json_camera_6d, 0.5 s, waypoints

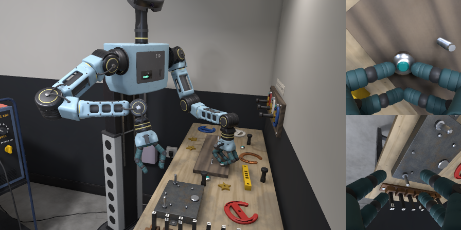R -73 189 924, 24 97 1, 96 -24 17, 44, tips 19 -30 131, 19 30 131, -19 30 131, -19 -30 131. L 250 237 1213, -3 96 29, -67 -23 71, 17, tips 19 16 109, 19 -17 109, -19 -6 108, -19 7 108. Base. Camera 609, 3 -95 -30
{"right": {"position": [-0.073, 0.189, 0.924], "rotation": [-0.169, 0.031, 0.985, 0.956, -0.238, 0.171], "gripper": 0.044, "thumb": [0.019, -0.030, 0.131], "index": [0.019, 0.030, 0.131], "middle": [-0.019, 0.030, 0.131], "ring": [-0.019, -0.030, 0.131]}, "left": {"position": [0.250, 0.237, 1.213], "rotation": [-0.742, 0.176, -0.647, -0.670, -0.233, 0.705], "gripper": 0.017, "thumb": [0.019, 0.016, 0.109], "index": [0.019, -0.017, 0.109], "middle": [-0.019, -0.006, 0.108], "ring": [-0.019, 0.007, 0.108]}, "base": [0.000, 0.000, 0.000]}

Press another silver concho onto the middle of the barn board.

{"right": {"position": [-0.074, 0.189, 0.924], "rotation": [-0.169, 0.032, 0.985, 0.956, -0.237, 0.172], "gripper": 0.044, "thumb": [0.019, -0.030, 0.131], "index": [0.019, 0.030, 0.131], "middle": [-0.019, 0.030, 0.131], "ring": [-0.019, -0.030, 0.131]}, "left": {"position": [0.250, 0.235, 1.213], "rotation": [-0.742, 0.172, -0.648, -0.670, -0.233, 0.705], "gripper": 0.029, "thumb": [0.019, 0.022, 0.109], "index": [0.019, -0.022, 0.109], "middle": [-0.019, -0.022, 0.109], "ring": [-0.019, 0.023, 0.109]}, "base": [0.000, 0.000, 0.000]}
